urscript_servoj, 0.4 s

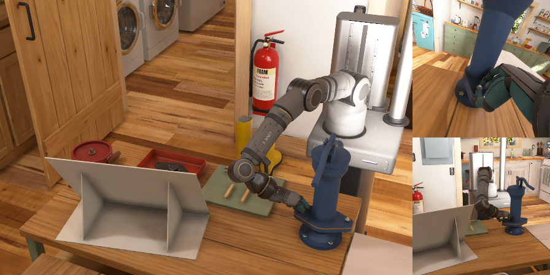R joints 23 68 5 52 -140 -95 86, 505 -32 75, -43 31 -85, 29 94 19, 3, tips 15 28 89, 15 50 91, 6 36 59. Torso joints 566. Base. Camera 1646 207 1035, -77 -36 -53, -41 91 -2
servoj([0.4064, 1.1909, 0.0959, 0.9012, -2.4444, -1.6548, 1.4968])
rq_move(245)
set_thumb([0.015, 0.028, 0.089])
set_index([0.015, 0.050, 0.091])
set_middle([0.006, 0.036, 0.059])
set_torso([0.566])
set_base([0.000, 0.000, 0.0000])

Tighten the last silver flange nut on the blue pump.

servoj([0.4467, 0.8446, 0.0602, 1.4785, -2.2473, -1.1596, 1.5076])
rq_move(255)
set_thumb([0.015, 0.032, 0.088])
set_index([0.016, 0.044, 0.088])
set_middle([0.005, 0.036, 0.055])
set_base([0.000, 0.000, -0.0002])
